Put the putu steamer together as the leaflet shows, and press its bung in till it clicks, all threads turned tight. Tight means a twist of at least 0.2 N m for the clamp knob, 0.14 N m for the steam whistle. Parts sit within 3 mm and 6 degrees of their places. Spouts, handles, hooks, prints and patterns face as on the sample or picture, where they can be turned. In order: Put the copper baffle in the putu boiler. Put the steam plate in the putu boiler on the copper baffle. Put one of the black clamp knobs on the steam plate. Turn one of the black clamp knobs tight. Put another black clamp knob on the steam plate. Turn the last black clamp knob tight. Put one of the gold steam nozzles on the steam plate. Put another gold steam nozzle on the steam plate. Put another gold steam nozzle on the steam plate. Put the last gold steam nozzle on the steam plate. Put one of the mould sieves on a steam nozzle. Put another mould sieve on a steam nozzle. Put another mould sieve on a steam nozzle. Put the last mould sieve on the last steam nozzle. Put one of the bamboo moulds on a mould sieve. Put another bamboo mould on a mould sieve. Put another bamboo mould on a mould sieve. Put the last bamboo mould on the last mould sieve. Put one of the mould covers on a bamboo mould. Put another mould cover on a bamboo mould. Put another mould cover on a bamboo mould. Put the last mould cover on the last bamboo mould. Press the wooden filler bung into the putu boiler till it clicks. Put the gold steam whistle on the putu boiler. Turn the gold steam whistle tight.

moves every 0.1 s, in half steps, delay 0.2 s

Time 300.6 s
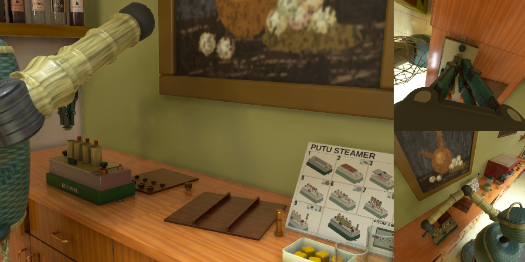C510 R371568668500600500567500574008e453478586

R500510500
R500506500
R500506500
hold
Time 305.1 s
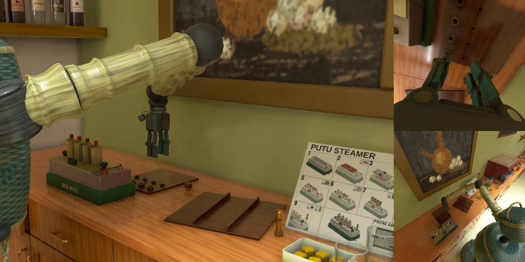C510 R466594651500600500567500574044e503495546

R594542484
R583550486
R552554492
R520552495e506530502
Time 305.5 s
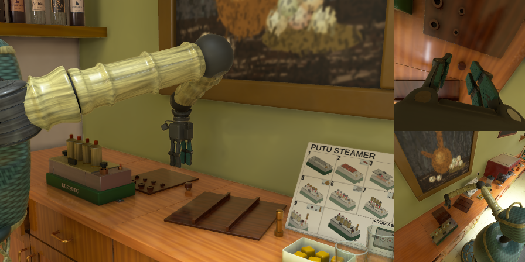C510 R487603647500600500567500574044e510502538

R504538499e503524505
R498526499e501514504
R498514501e501510504
R498510501e499504502
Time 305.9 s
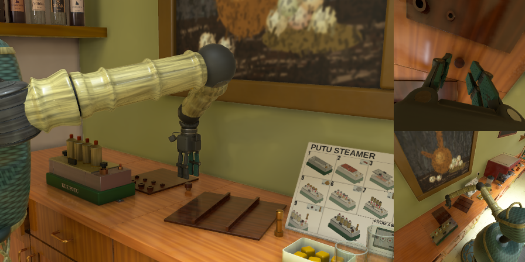C510 R492613647500600500567500574044e511508537

R500508500e499502502
R498506499e499502502
Re499500502
hold
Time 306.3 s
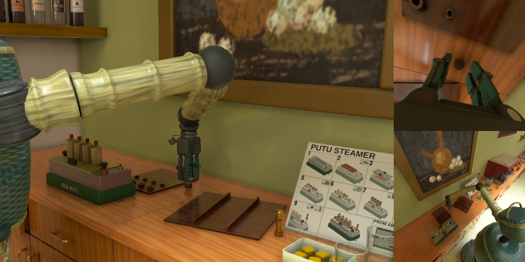C510 R492615647500600500567500574044e511510538

hold
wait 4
R498508499
R498516499
R500524500
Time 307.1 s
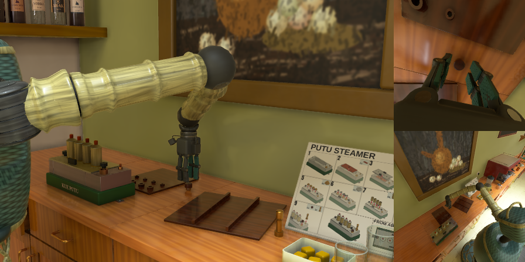C510 R492616647500600500567500574044e511510538

R500526500
R500522500e501516504
R500516500e502514501
R500508500
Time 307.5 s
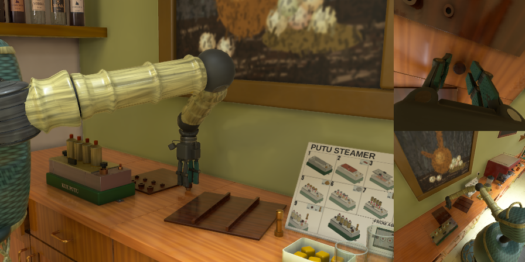C510 R492621646500600500567500574044e511512539

R500502500
R500500500500500500470
hold
hold
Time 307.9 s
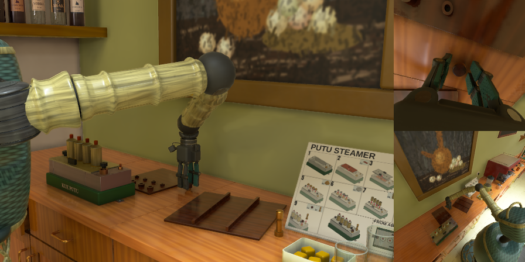C510 R492623646500600500567500574044e511513540

hold
hold
hold
R499486502
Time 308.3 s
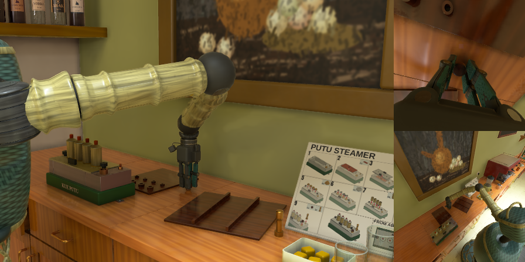C510 R492623646500600500567500574025e511514539

R498472501
R487452496
R472438488e500462484
R444438478e501462480
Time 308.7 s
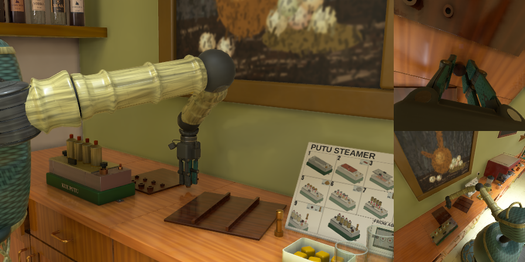C510 R492619646500600500567500574025e511512539

R421448470e498460483
R408456466e493456490
R406458466e491460493
R404460465e488458499
